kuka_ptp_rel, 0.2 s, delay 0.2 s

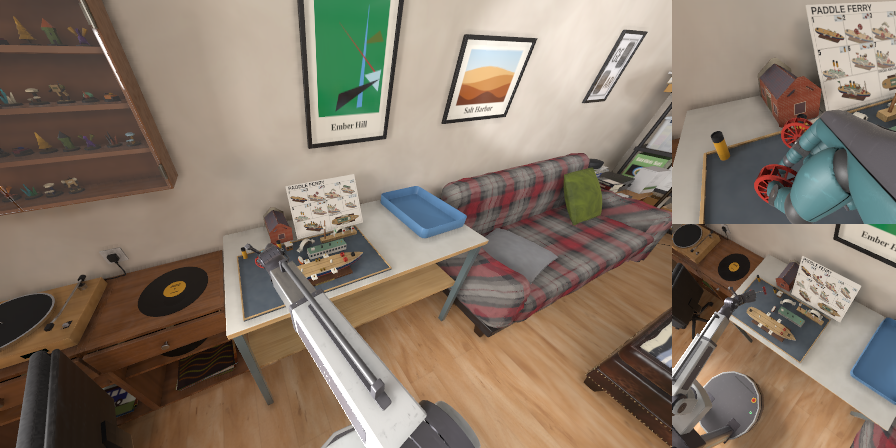R joints -16 85 142 -14 -34 73, 815 223 114, 36 53 -77, 82 -57 -1, 0, tips 16 37 121, 16 63 122, 7 32 72, -8 28 65, -17 31 57. Torso joints 635. Base. Camera 37 144 811, 77 -26 -58, -32 -95 0

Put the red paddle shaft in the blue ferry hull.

PTP_REL {A1 4.06, A2 1.96, A3 -18.3, A4 10.54, A5 -2.79, A6 -13.54}
